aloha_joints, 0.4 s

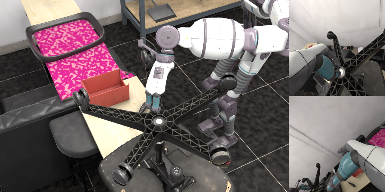R joints 81 62 -21 137 -107 81 -50, 547 -176 731, 40 85 -33, 83 -49 -25, 119, tips 21 -14 152, 30 130 154, 6 130 155. L joints 126 57 -106 85 66 -86 77, 801 496 482, -3 0 -100, -64 -76 2, 14, tips 21 -41 153, 34 -75 155, 9 -75 154. Torso joints 531. Camera 1181 1247 1388, -28 -64 -72, -90 43 -3
[2.203, 0.987, -1.851, 1.486, 1.156, -1.499, 1.346, 0.12, 0.021, -0.041, 0.153, 0.034, -0.075, 0.155, 0.009, -0.075, 0.154, 1.418, 1.089, -0.364, 2.387, -1.862, 1.420, -0.881, 1.00, 0.021, -0.014, 0.152, 0.030, 0.130, 0.154, 0.006, 0.130, 0.155, 0.531]

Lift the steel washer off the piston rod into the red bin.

[2.213, 1.011, -1.874, 1.484, 1.154, -1.479, 1.329, 0.12, 0.021, -0.041, 0.153, 0.034, -0.075, 0.155, 0.009, -0.075, 0.154, 1.421, 1.088, -0.365, 2.388, -1.862, 1.422, -0.881, 1.00, 0.021, -0.014, 0.152, 0.030, 0.130, 0.154, 0.006, 0.130, 0.155, 0.531]
